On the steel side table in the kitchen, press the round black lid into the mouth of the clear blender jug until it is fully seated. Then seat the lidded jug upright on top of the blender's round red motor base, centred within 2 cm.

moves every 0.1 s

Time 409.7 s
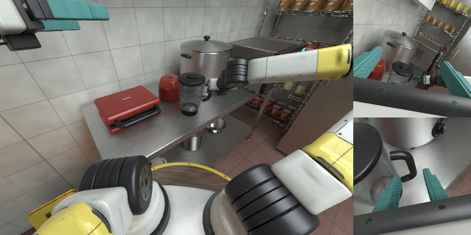C539 R547587416497564577600500504042e618521313 L454505344554507584583481448110e457519211

R499510511
R499515517
R499518521
R499517521
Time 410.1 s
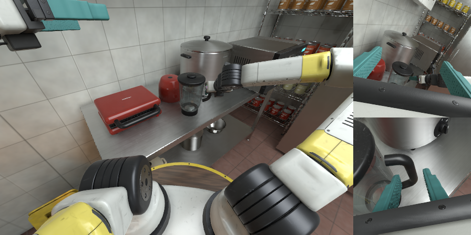C539 R547594424497564576600500504042e618526321 L454505344554507584583481448110e457519211

R499515517
R499511512
R499508509e501512510
R499504505
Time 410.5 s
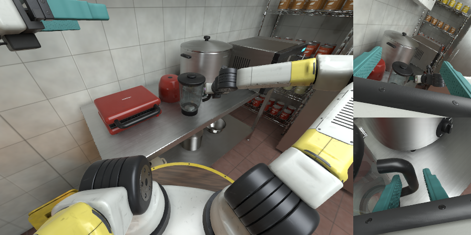C539 R546599429497564576600500505042e617531328 L454505344554507584583481448110e457520211

R500501501
hold
R500499499500499500460
R499499499500499500460
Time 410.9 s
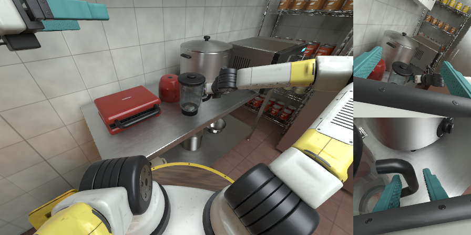C539 R547599430496564576600500505042e618532328 L454505344554507584583481448110e457520211

R500499499500500500460
hold
hold
hold
R499499499500500500471
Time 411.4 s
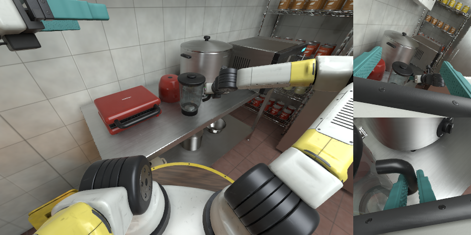C539 R547599430496564576600500505018e618532328 L454505344554507584583481448110e457520211

hold
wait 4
R500496499
R500493499
R499489499
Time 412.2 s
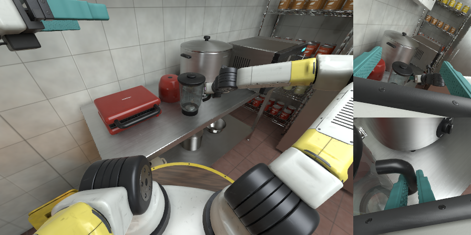C539 R547598430497565576600499505018e617531328 L454505344554507584583481448110e457520211

R499486499
R499486499
R500487498501500504500
hold
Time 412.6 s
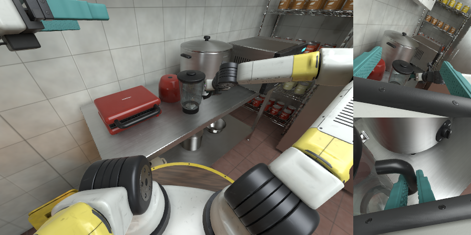C539 R547594429497565576600498505018e616527326 L454505344554507584583481448110e457520211

hold
hold
hold
R499497499501500504500
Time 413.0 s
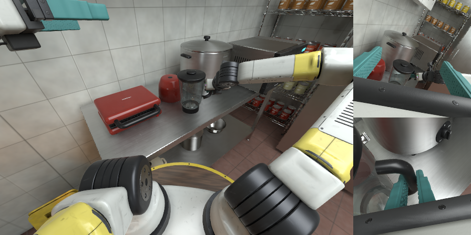C539 R547594429497565576600499505018e616527325 L454505344554507584583481448110e457520211

R498495499
R498491499500501503500
R498486499500501503500
R498482499501502503500e497494498
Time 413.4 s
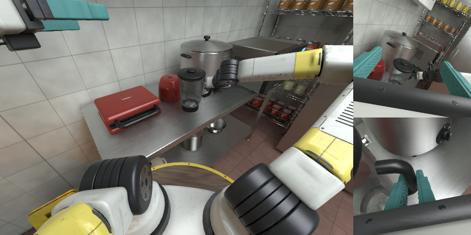C539 R546591430497565576600500505018e615525325 L454505344554507584583481448110e457520211

R498477500501503503500e496492498
R497471500501502504500e494489496
R497466500501502504500e493487494
R496462501501503504500e491486495
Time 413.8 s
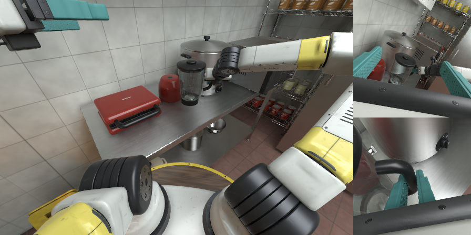C539 R546582430498564577600501502018e612520322 L454505344554507584583481448110e457520211

R495460502501504503500e488486498
R493460504501505503500e486486501
R490462507502505503500e483487506
R487464511502506504500e480489511
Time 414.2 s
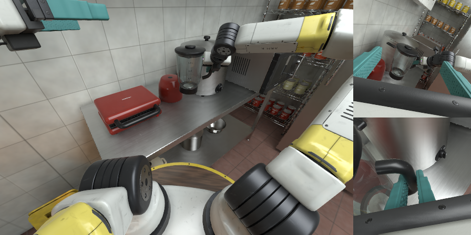C539 R543564433504564577600501494018e605513322 L454505344554507584583481448110e457520211

R483470514501506504500e476492518
R480477518501506503500e474495524
R478484520502506503500e473499527
R476489521502506503500e472503529
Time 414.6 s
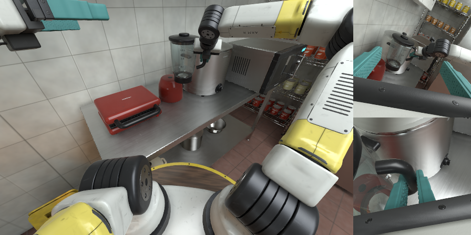C539 R535554441511564576599502483018e593510332 L454505344554507584583481448110e457520211

R476494522501506503500e471507531
R476498523501505503500e471509531
R477500522502505503500e472510528
R478500520502505503500e473511525
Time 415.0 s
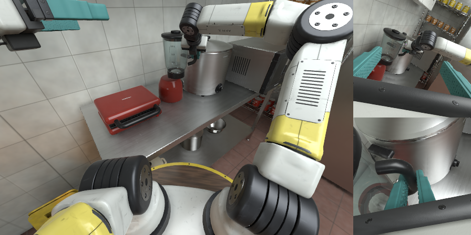C539 R524554451519565574596502474018e580513345 L454505344554507584583481448110e457520211

R481499517502504503500e476511521
R485499514502503503500
R489499511502502503500
R491498507502501502500
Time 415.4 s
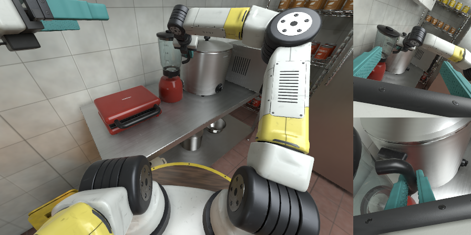C539 R518555458523564573595503468018e570517352 L454505344554507584583481448110e457520211

R494498503502501502500
hold
R500497499
hold
R500497499
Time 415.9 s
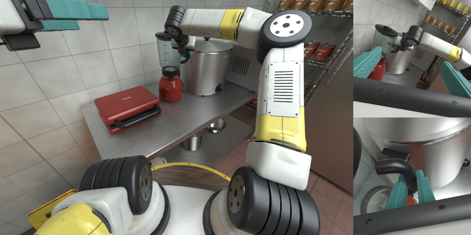C539 R516555459524564573594503467018e568518353 L454505344554507584583481448110e457520211

R500500499
R501505498501500502500
R501508498
R500507498
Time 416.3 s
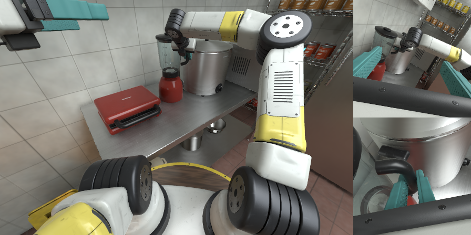C539 R516558459524564573594502467018e568518354 L454505344554507584583481448110e457520211

R500506498
R500506498
R500503499
R500500499
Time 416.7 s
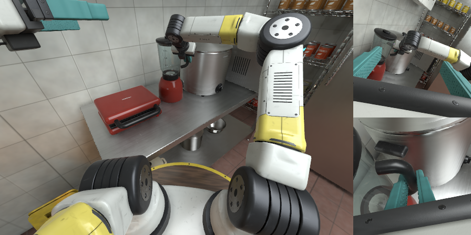C539 R516562459524564573594502467018e569519354 L454505344554507584583481448110e457520211

hold
R500497498501500502500
hold
hold
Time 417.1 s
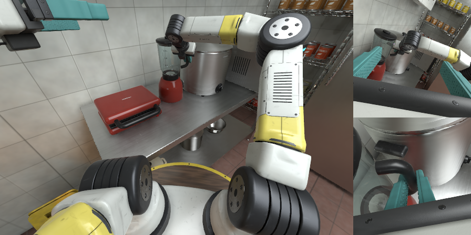C539 R516562459524564573594502467018e569519354 L454505344554507584583481448110e457520211

R500499499500500500522
hold
hold
hold
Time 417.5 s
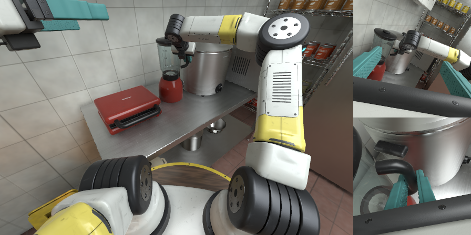C539 R516561459524564573594501467028e568519355 L454505344554507584583481448110e457520211

hold
hold
R500499496
R498497490
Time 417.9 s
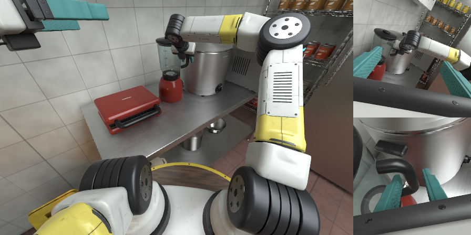C539 R516561458524564573594502467040e569519354 L454505344554507584583481448110e457520211

R496493483
R494491476
R494489471500500500508e505489489
R495490468
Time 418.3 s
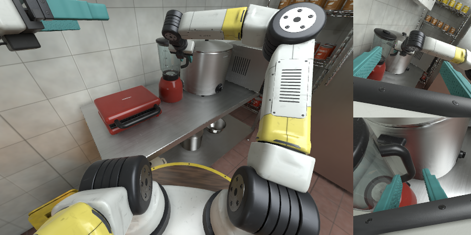C539 R514558448524564573595502467040e570514350 L454505344554507584583481448110e457520211

R496491464500500500538
R497491458
R498492456499500500540e508483479
R499493459499500500531e507486481
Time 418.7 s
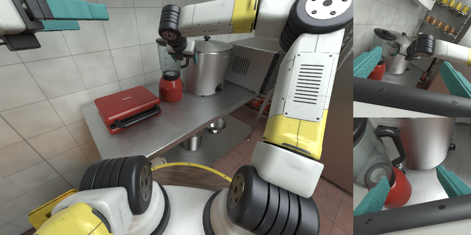C539 R512554430524564573595502468098e573507341 L454505344554507584583481448110e457520211

R500495468499500500522
R499497477
R500498486
hold
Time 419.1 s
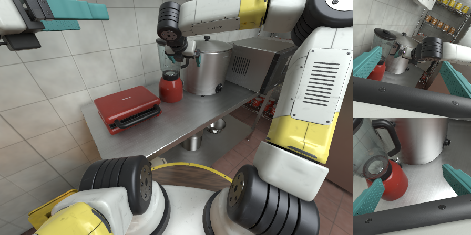C539 R512553422523564573595502468110e575503335 L454505344554507584583481448110e457520211

hold
hold
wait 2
R501499498
hold
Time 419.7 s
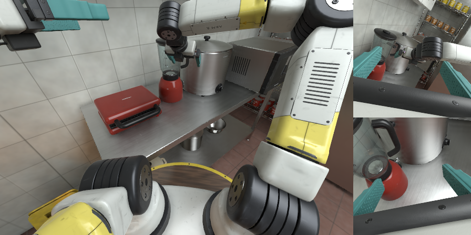C539 R512553422524564573595502468110e575502335 L454505344554507584583481448110e457520211

hold
hold
hold
hold
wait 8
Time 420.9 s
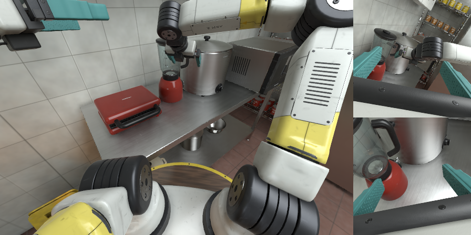C539 R512553422524564573595502468110e575502335 L454505344554507584583481448110e457520211

hold
hold
hold
hold
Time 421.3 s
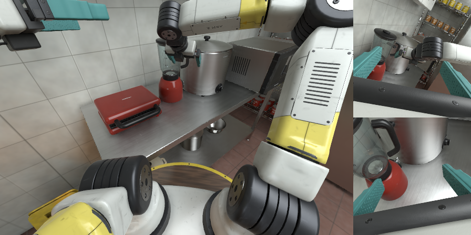C539 R512553422524564573595502468110e575502335 L454505344554507584583481448110e457520211

done
